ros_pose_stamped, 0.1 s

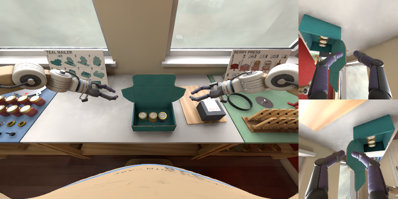R 457 -242 982, 35 62 -71, -87 49 0, 17, tips 0 -17 145, 0 16 145. L 463 196 984, 36 -61 -71, 86 51 0, 26, tips 0 22 146, 0 -21 147. Base. Head 0 52. Camera 92 -1 1403, 62 0 -78, 0 -100 0
right_pose: {position: {x: 0.4566, y: -0.2424, z: 0.9818}, orientation: {x: -0.468, y: 0.796, z: 0.194, w: 0.331}}
right_gripper: {position: 0.0165}
right_thumb: {thumb_x: 0.0000, thumb_y: -0.0169, thumb_z: 0.1447}
right_index: {index_x: 0.0000, index_y: 0.0163, index_z: 0.1447}
left_pose: {position: {x: 0.4631, y: 0.1960, z: 0.9837}, orientation: {x: 0.459, y: 0.802, z: -0.192, w: 0.331}}
left_gripper: {position: 0.0264}
left_thumb: {thumb_x: 0.0000, thumb_y: 0.0218, thumb_z: 0.1457}
left_index: {index_x: 0.0000, index_y: -0.0212, index_z: 0.1467}
base: {forward: 0.0000, left: 0.0000, turn_left: 0.000}
head: {pan: 0.001, tilt: 0.901}

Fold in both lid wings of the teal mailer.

right_pose: {position: {x: 0.4777, y: -0.2203, z: 0.9840}, orientation: {x: -0.466, y: 0.798, z: 0.194, w: 0.330}}
right_gripper: {position: 0.0131}
right_thumb: {thumb_x: 0.0000, thumb_y: -0.0169, thumb_z: 0.1448}
right_index: {index_x: 0.0000, index_y: 0.0152, index_z: 0.1450}
left_pose: {position: {x: 0.4754, y: 0.1757, z: 0.9823}, orientation: {x: 0.458, y: 0.802, z: -0.191, w: 0.331}}
left_gripper: {position: 0.0261}
left_thumb: {thumb_x: 0.0000, thumb_y: 0.0219, thumb_z: 0.1457}
left_index: {index_x: 0.0000, index_y: -0.0213, index_z: 0.1466}
base: {forward: 0.0000, left: -0.0001, turn_left: 0.000}
head: {pan: 0.004, tilt: 0.899}
